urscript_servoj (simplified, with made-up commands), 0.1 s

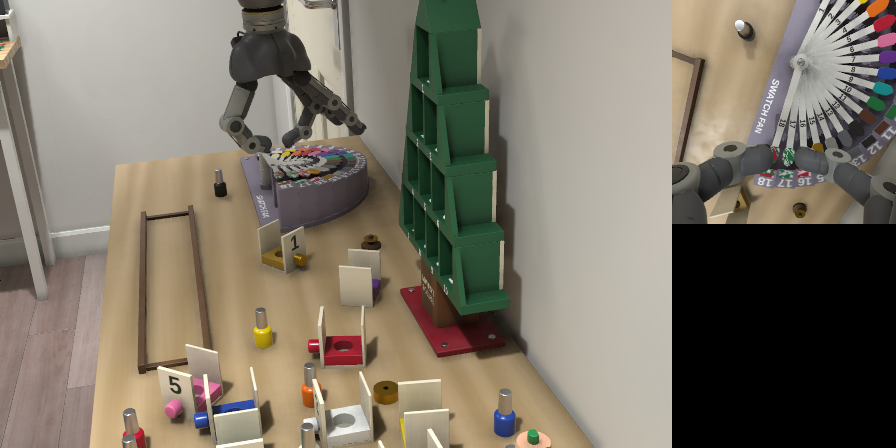R joints -21 61 -37 74 21 67 -26, 736 2 104, 2 0 -100, 97 -24 2, 18, tips 0 -22 158, 30 123 159, 0 20 161, -30 123 158. Torso joints 816. Camera -6 -944 513, 61 68 -41, 72 -69 -6
servoj([-0.3722, 1.0597, -0.6434, 1.2864, 0.3598, 1.1665, -0.4609])
rq_move(224)
set_thumb([0.000, -0.022, 0.158])
set_index([0.030, 0.123, 0.159])
set_middle([0.000, 0.020, 0.161])
set_ring([-0.030, 0.123, 0.158])
set_torso([0.816])

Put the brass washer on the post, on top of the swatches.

servoj([-0.2776, 1.0018, -0.5807, 1.3724, 0.3465, 1.0791, -0.7869])
set_thumb([0.000, -0.021, 0.158])
set_index([0.030, 0.126, 0.156])
set_middle([0.000, 0.021, 0.161])
set_ring([-0.030, 0.124, 0.157])
set_torso([0.817])
